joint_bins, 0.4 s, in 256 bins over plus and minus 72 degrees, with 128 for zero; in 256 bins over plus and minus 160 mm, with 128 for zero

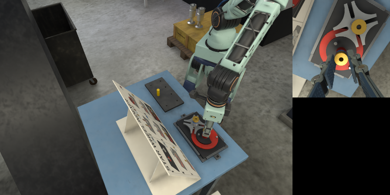R joints -49 42 -42 97 34 54 67, 519 167 975, 0 0 -100, -96 -29 0, 27. Torso joints 412. Base. Camera 961 246 1655, -49 -43 -76, -59 80 -7

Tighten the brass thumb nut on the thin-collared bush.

117 137 109 129 145 136 207 0 128 128 128 128
